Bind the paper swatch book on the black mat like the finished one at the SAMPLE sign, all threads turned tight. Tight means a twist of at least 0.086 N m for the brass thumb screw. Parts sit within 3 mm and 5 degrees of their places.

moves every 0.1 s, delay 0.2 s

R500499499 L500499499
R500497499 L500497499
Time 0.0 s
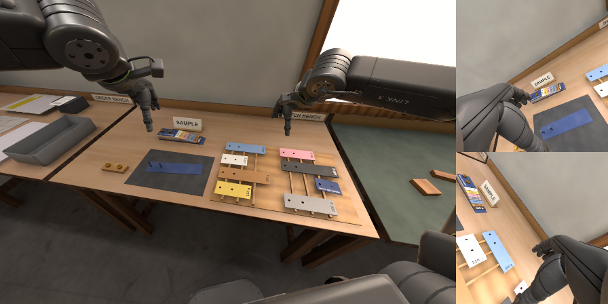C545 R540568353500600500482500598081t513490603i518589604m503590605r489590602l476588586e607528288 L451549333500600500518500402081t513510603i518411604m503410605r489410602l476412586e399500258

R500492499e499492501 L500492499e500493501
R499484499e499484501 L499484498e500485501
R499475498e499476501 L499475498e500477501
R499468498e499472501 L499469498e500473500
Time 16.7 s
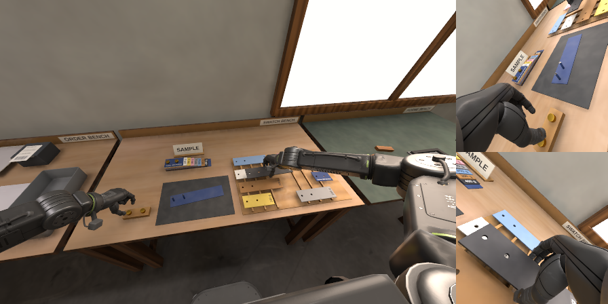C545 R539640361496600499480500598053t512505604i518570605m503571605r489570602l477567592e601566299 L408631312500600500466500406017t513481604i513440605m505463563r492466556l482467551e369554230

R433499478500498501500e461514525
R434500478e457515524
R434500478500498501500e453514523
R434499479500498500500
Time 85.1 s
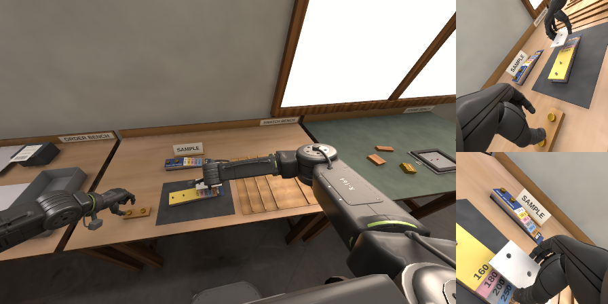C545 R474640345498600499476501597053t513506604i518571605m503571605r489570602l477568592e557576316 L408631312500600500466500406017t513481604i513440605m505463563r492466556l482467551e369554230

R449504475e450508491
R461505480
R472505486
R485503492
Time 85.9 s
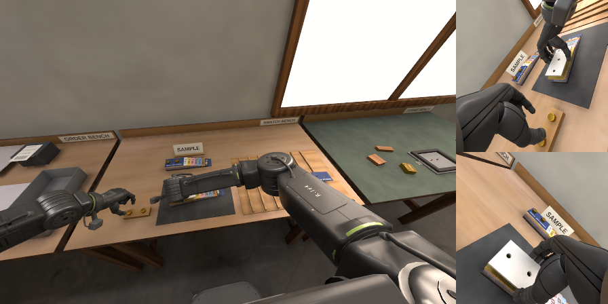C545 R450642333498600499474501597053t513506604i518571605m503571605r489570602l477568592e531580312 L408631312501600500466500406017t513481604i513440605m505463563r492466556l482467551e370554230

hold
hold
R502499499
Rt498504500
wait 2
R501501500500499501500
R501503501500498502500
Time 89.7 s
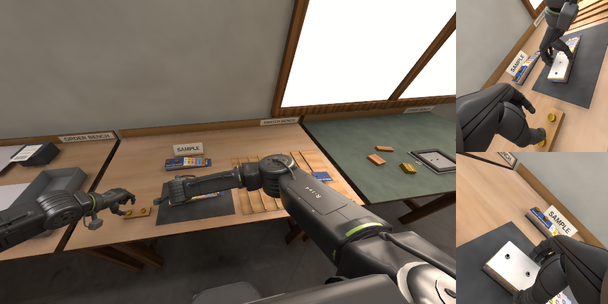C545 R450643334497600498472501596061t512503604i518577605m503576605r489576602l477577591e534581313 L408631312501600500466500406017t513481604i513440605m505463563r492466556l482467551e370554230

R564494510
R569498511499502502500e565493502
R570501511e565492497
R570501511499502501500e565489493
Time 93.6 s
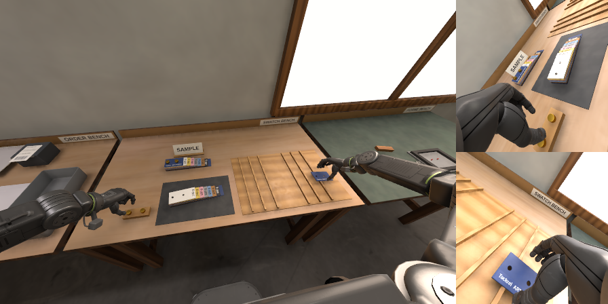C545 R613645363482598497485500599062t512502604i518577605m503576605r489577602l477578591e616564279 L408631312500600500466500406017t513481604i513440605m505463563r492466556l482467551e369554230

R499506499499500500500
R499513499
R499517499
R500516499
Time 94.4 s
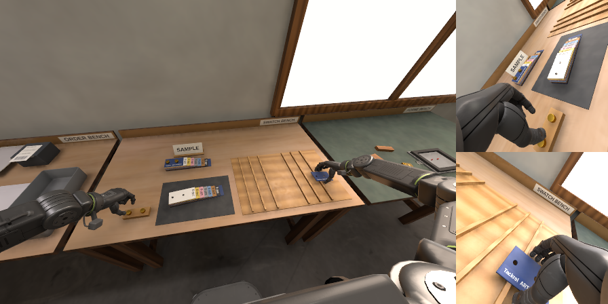C545 R613651363481598496485501599062t512502604i518577605m503576605r489577602l477578591e614567281 L408631312500600500466500406017t513481604i513440605m505463563r492466556l482467551e369554230

Rt500505500i500496500m500495501r500495500l500495501
Rt500505500i500495500l500496501
Rt500505500i500495500m500495500r500495500l500495500
Rt500505500i500495500m500495500r500495500l500495500
Rt500499500i500501500m500495500r500495500
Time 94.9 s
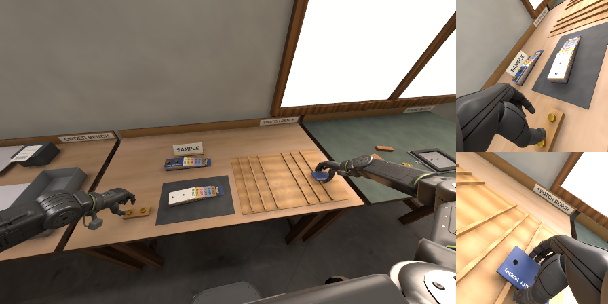C545 R613651363482598496485501599055t513506604i518573605m503574605r489572602l477573592e614568281 L408631312500600500466500406017t513481604i513440605m505463563r492466556l482467551e369554230

Ri500501500m500495500r500501500l500495500
Rm500495500r500501500l500495500
Rt500501500m500495500l500495500
Rt500505500i500498500m500499500l500502500
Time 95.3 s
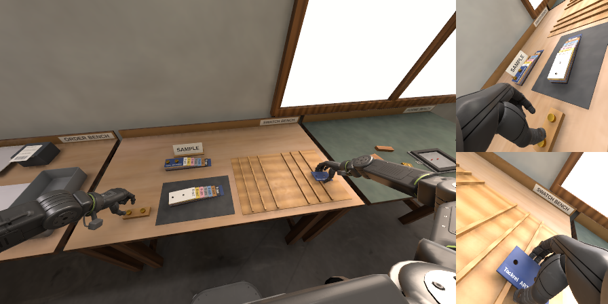C545 R613651363482598496485501599054t513505604i518572605m503571605r489570602l477567592e614568281 L408631312500600500466500406017t513481604i513440605m505463563r492466556l482467551e369554230

Rt500506500
Rl500503500
Ri500498500m500499500
hold
Rm500498500
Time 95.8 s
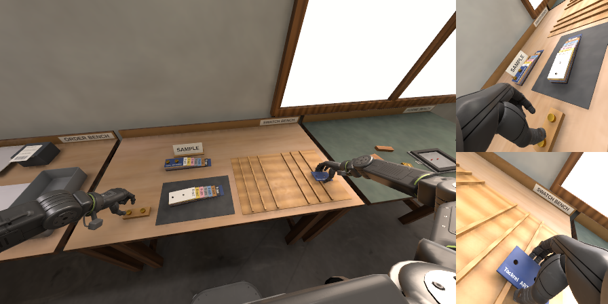C545 R613651363482598496485501599052t513506604i518571605m504570605r489571602l477567592e614568281 L408631312500600500466500406017t513481604i513440605m505463563r492466556l482467551e369554230

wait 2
R499489499
R497478499
R487467497
R474465494
R457474491500499499500e509478488
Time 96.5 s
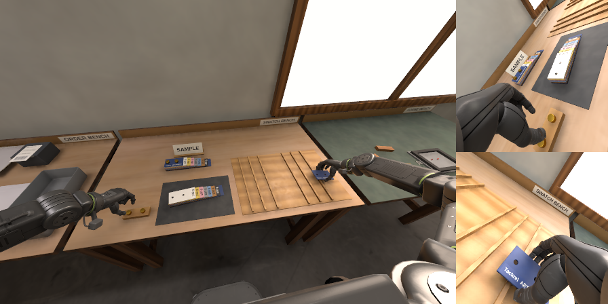C545 R612645363482598496485501599053t513506604i518571605m504571605r489571602l477567592e616564279 L408631312500600500466500406017t513481604i513440605m505463563r492466556l482467551e369554230

R443486489e504484496
R435495488500498499500
R432498487500498499500
R432499487501498499500
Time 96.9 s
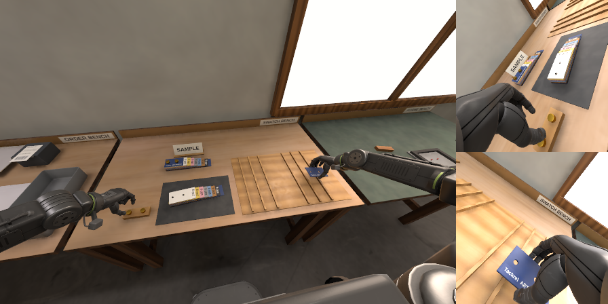C545 R598640361483598496484501599053t513506604i518571605m504571605r489571602l477567592e619559276 L408631312500600500466500406017t513481604i513440605m505463563r492466556l482467551e369554231

R432499487501499498500
R432499487501499498500
R433499487
R433500487501499499500e485509524
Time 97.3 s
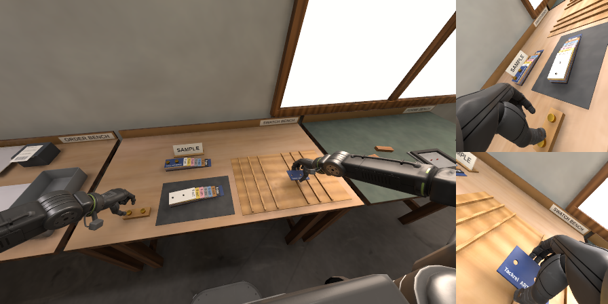C545 R572640356486599496482501598053t513506604i518571605m504571605r489571602l477567592e617558279 L408631312500600500466500406017t513481604i513440605m505463563r492466556l482467551e369554231

R433500488501499499500e482510527
R433499488501498499500e477511531
R433499487501498499500e474512532
R433499487501498499500e471512533
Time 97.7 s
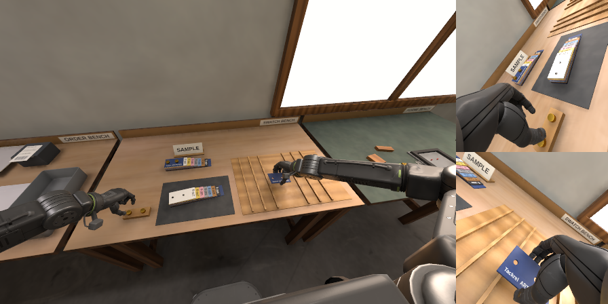C545 R549639352488599497481501598053t513506604i518571605m504571605r489571602l477567592e612561288 L408631312500600500466500406017t513481604i513440605m505463563r492466556l482467551e369554230

R433500486e465513535
R433500487500499498500
R433500487500498498500
R433500487
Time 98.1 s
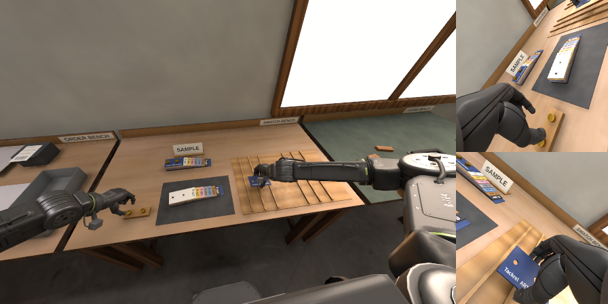C545 R529640348489599497479500598053t513506604i518571605m504571605r489571602l477567592e604564296 L408631312500600500466500406017t513481604i513440605m505463563r492466556l482467551e369554230

R434500487501498499500e449514530
R434499487501498499500e444512528
R434499486501498498500e441511525
R434499487e437511521
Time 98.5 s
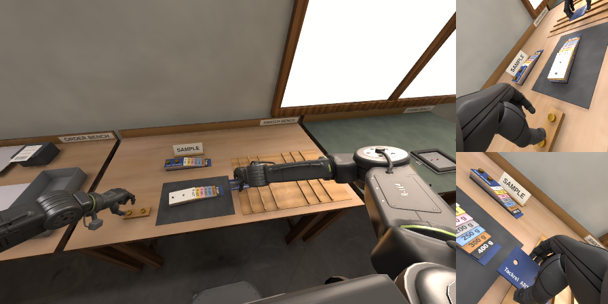C545 R503640343492600497477501597053t513506604i518571605m504571605r489571602l477567592e584570310 L408631312500600500466500406017t513481604i513440605m505463563r492466556l482467551e369554230

R434500486501499498500
R434500487501499498500
R434499486501498498500
R434499487e434508502
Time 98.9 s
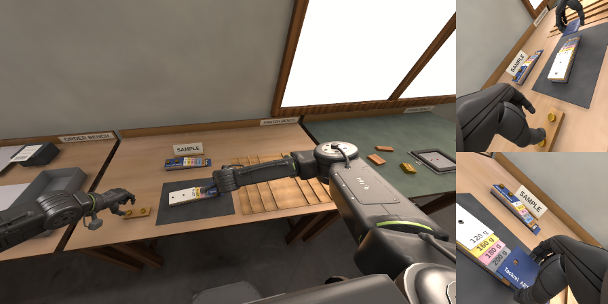C545 R481640339495600498475501597053t513506604i518571605m504571605r489571602l477567592e562574316 L408631312500600500466500406017t513481604i513440605m505463563r492466556l482467551e369554230

R435501487501498499500e434506497
R440503488e438506493
R447505489e445508489
R459505491
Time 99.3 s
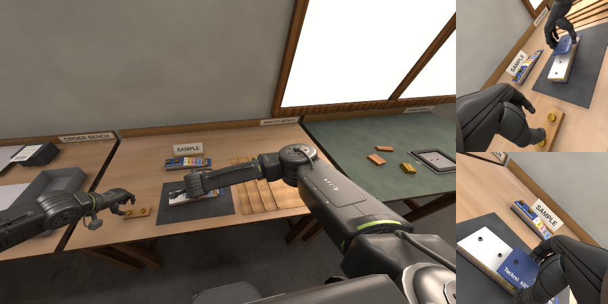C545 R458641335497600498474501596053t513506604i518571605m504571605r489571602l477567592e540577316 L408631312501600500466500406017t513481604i513440605m505463563r492466556l482467551e370554230

R470504493
R484502496e483508492
Re492507495
hold
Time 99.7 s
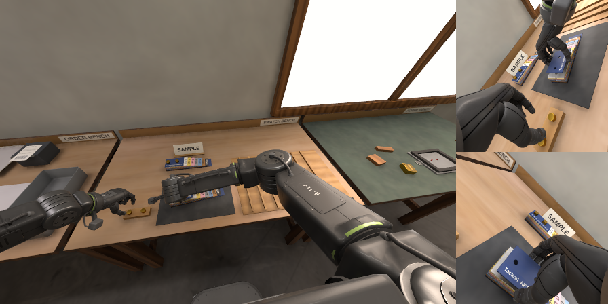C545 R446642332497600498473501596053t513506604i518571605m504571605r489571602l477567592e529579312 L408631312501600500466500406017t513481604i513440605m505463563r492466556l482467551e370554230

hold
hold
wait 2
R503499500
hold
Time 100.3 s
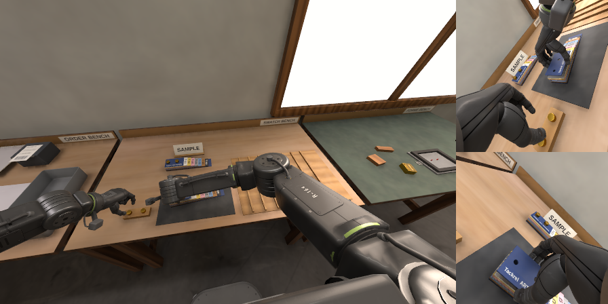C545 R446643332496600499473500596053t513506604i518571605m504571605r489571602l477567592e528580312 L408631312501600500466500406017t513481604i513440605m505463563r492466556l482467551e370554230

hold
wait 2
R501502499500499499500
R500504500
R500504499501499499500
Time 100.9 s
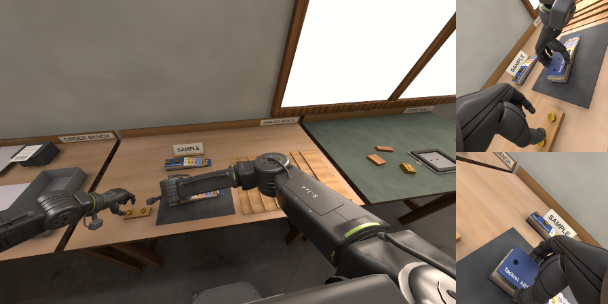C545 R446642333496600499473500596053t513506604i518571605m504571605r489571602l477567592e529580312 L408631312501600500466500406017t513481604i513440605m505463563r492466556l482467551e370554230

R500503499e499506497
R501502499e500507497
R501502499
R501502500
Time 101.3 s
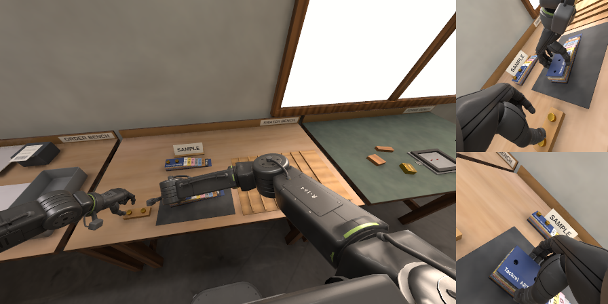C545 R446644332498600499472500596053t513506604i518571605m504571605r489571602l477567592e528582311 L408631312501600500466500406017t513481604i513440605m505463563r492466556l482467551e370554230

R501503499e500508496
hold
R502502499
hold
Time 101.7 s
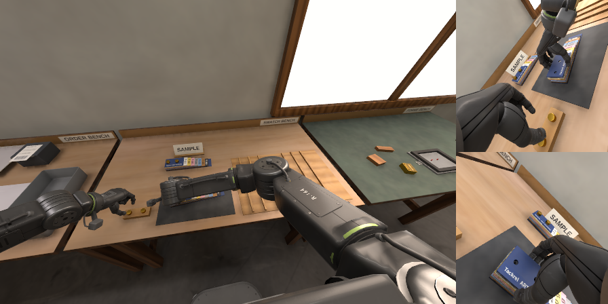C545 R446645333498600499472500596053t513506604i518571605m504571605r489571602l477567592e528584310 L408631312501600500466500406017t513481604i513440605m505463563r492466556l482467551e370554230

hold
hold
Rt500503500i500499500
R501499499t500501500m500499500
Rt500499500i500501500m500501500
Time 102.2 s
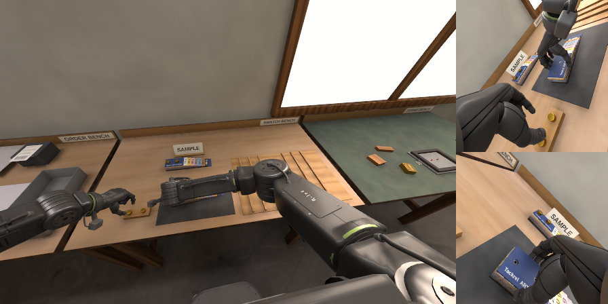C545 R446645333498600499472500596053t513506604i518571605m504571605r489571602l477567592e529585310 L408631312501600500466500406017t513481604i513440605m505463563r492466556l482467551e370554230

Rt500498500i500502500m500502500r500502500l500502500
Rt500498500i500503500m500502500r500503500l500503500
Rt500498500m500502500r500503500l500503500
Rt500499500m500502500r500502500l500506500
Rm500502500l501504500
